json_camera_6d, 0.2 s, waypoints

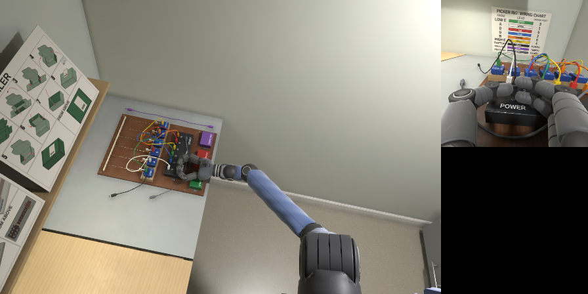R -209 90 1708, -99 -12 9, 15 -84 52, 3, tips 0 -14 159, 15 10 160, -15 13 161. Base. Camera 1557, 12 -54 -83
{"arm": {"position": [-0.209, 0.090, 1.708], "rotation": [-0.012, -0.531, -0.847, 0.154, -0.838, 0.524], "gripper": 0.003, "thumb": [0.000, -0.014, 0.159], "index": [0.015, 0.010, 0.160], "middle": [-0.015, 0.013, 0.161]}, "base": [0.000, 0.000, 0.000]}

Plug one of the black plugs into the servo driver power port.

{"arm": {"position": [-0.210, 0.092, 1.707], "rotation": [-0.013, -0.534, -0.846, 0.154, -0.837, 0.526], "gripper": 0.000, "thumb": [0.000, 0.004, 0.147], "index": [0.015, -0.005, 0.151], "middle": [-0.015, -0.005, 0.151]}, "base": [0.000, 0.001, 0.000]}
